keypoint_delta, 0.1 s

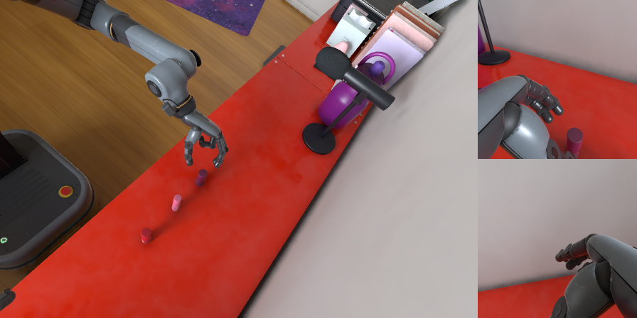R -149 473 -39, 62 65 44, 57 1 -82, 96, tips 17 -13 122, 29 106 124, 6 107 125, -18 107 121. L 87 667 342, 6 79 -60, -99 -2 -12, 52, tips 17 -12 124, 27 -81 125, 6 -81 125, -13 -40 67. Camera 1411, 23 86 46, 96 -26 0

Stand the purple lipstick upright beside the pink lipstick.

R500500500 L498466527504500500495500498t500500500i500500500m500500500r500500499
